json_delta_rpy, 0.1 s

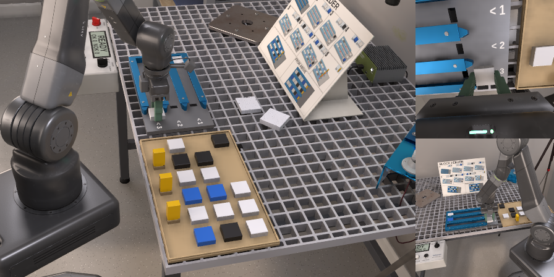R 422 79 899, 0 0 -100, -44 -90 0, 39. Camera -274 -863 1771, 53 56 -63, 76 -65 6

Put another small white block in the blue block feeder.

{"arm": {"position": {"x": 0.5, "y": 0.2, "z": -2.6}, "grip": 0.26}}
